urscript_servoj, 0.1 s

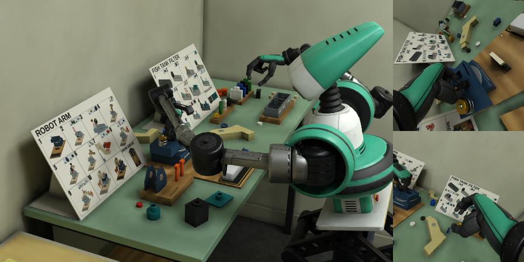R joints 139 117 -95 122 104 -56 8, 452 -413 235, 39 34 -85, 91 1 42, 32, tips 14 23 124, 24 70 125, 6 70 125, -10 40 66, -21 39 60. L joints 100 13 -70 60 97 -71 -52, 645 -51 110, 20 0 -98, 2 100 0, 7, tips 15 -31 124, 15 -61 125, 7 -45 62, -10 -43 56, -22 -42 51. Torso joints 146. Base. Camera -121 1502 910, 36 -84 -41, -92 -40 2
servoj([2.4254, 2.0384, -1.6578, 2.1302, 1.8080, -0.9844, 0.1333]) # right
rq_move(170) # right
set_thumb([0.014, 0.023, 0.124]) # right
set_index([0.024, 0.070, 0.125]) # right
set_middle([0.006, 0.070, 0.125]) # right
set_ring([-0.010, 0.040, 0.066]) # right
set_little([-0.021, 0.039, 0.060]) # right
servoj([1.7418, 0.2211, -1.2277, 1.0406, 1.6846, -1.2320, -0.9075]) # left
rq_move(237) # left
set_thumb([0.015, -0.031, 0.124]) # left
set_index([0.015, -0.061, 0.125]) # left
set_middle([0.007, -0.045, 0.062]) # left
set_ring([-0.010, -0.043, 0.056]) # left
set_little([-0.022, -0.042, 0.051]) # left
set_torso([0.146])
set_base([0.000, 0.000, 0.0000])

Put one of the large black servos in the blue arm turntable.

set_thumb([0.015, 0.023, 0.124]) # right
servoj([1.7413, 0.2203, -1.2270, 1.0392, 1.6846, -1.2321, -0.9086]) # left
rq_move(255) # left
set_thumb([0.016, -0.038, 0.122]) # left
set_index([0.016, -0.054, 0.123]) # left
set_ring([-0.011, -0.044, 0.056]) # left
set_base([0.000, 0.000, 0.0001])
